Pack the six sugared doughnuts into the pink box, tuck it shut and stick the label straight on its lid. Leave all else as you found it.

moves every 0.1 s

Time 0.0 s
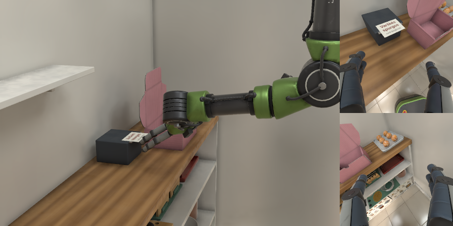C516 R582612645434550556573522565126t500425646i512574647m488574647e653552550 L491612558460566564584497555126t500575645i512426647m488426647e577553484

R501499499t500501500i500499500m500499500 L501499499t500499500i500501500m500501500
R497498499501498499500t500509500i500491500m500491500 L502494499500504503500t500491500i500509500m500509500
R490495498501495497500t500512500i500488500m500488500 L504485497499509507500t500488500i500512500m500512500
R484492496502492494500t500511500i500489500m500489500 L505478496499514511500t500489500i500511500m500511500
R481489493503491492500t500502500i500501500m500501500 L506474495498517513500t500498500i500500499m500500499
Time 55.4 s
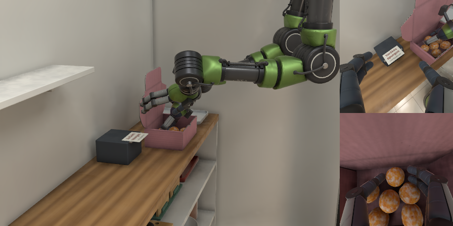C516 R488631635446582519531498595048t500468645i512531646m488533646e604552648 L488593572441559555579528554101t500559646i512442646m488442646e592553544

hold
hold
R501477500 L496499511501499497500t500492500i500509500m500509500
R503455501500499500500t500499500i500501500 L492499521501499494500t500488500i500513500m500513500
R513442505500493502500 L489499529502498492500t500488500i500513500m500513500
R525444512500487504500 L489499532502498491500t500488500i500513500m500513500
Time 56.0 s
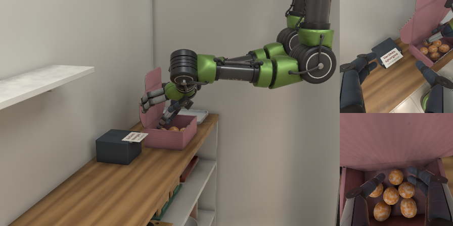C516 R489620635445582518529498596048t500467645i512532646m488532646e608553649 L485593578443561555580523556081t500550646i512452646m488452646e589553544

R532449523499481505500 L489499533502498491500t500488500i500512500m500512500
R533451534499479506500 L489499533502498491500t500488500i500512500m500512500
R529454544499478506500m500501500 L489499533502498492500t500499500i500501500m500501500
R522458551500478507500 L487499532502498492500t500494499i500505500m500505500
R511463555500478507500 L485499531502498492500t500497500
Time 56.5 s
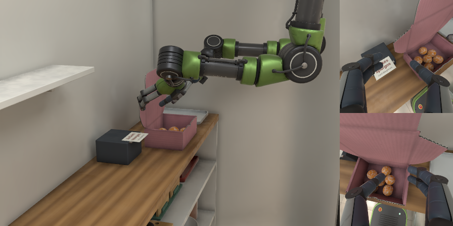C516 R501601648436577500501501600048t500467645i512532646m488532646e621553649 L480593591450566555580512559059t500539646i512463646m488463646e581553544

R498469555500478507500 L482499529502498491500t500493499i500505500m500505500
R478480547499478506500 L480499528502498491500t500486497i500511498m500511498
R464491536499479506500 L479499525502498492500t500497500i500502500m500502500
R467497522499485504500 L485499517502499495500t500502501
R481499511 L492499509t500506502
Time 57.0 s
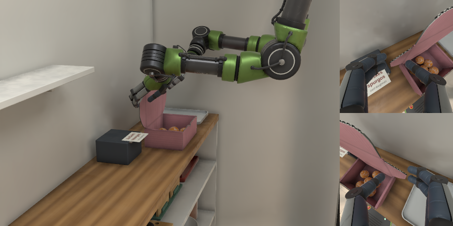C516 R494593664432571481474500597048t500467645i512532646m488532646e604552657 L473593601456570556579502561040t500528644i512471646m488471646e568551547

hold
R501498499500499500500
R502498499
L501499499
hold
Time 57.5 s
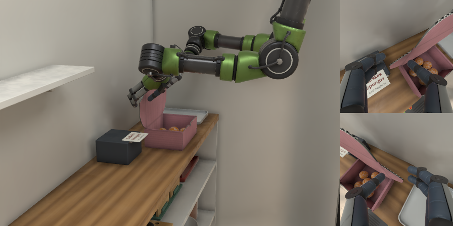C516 R491593666433571478469501595048t500467645i512532646m488532646e602551658 L472593603457570556579500561047t500533646i512469646m488469646e568551547

hold
hold
R501500500 L500500499
R501500500 L500500499
hold
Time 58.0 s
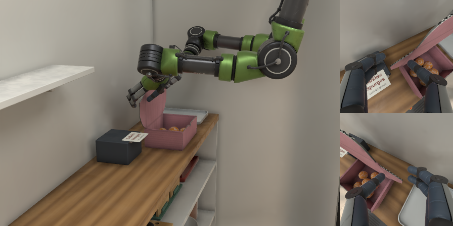C516 R491593666433571478469501595048t500467645i512532646m488532646e601551658 L471593603457570556579500561047t500533646i512469646m488469646e567551547

hold
hold
R498500488501503500500 L504499512500497500500
R496499476501506500500 L508499522500494499500
R496499472499511500500 L510499526501489498500
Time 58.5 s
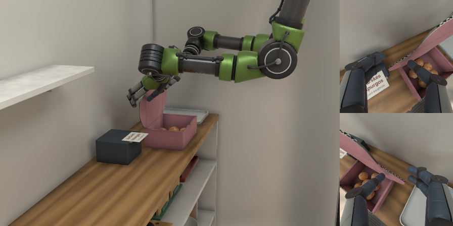C516 R490594664432571480472500596048t500467645i512532646m488532646e602552657 L472593606455571555578500563047t500533646i512469646m488469646e568551548

R497499477497516500500 L510499520502484498500
R501500485496520500500 L509500512503481497500
R503501491495521500500 L508501505504479497500
R506501494494522500500 L508501502505478497500
R506501495494522500500m500499500 L508501501505478497500
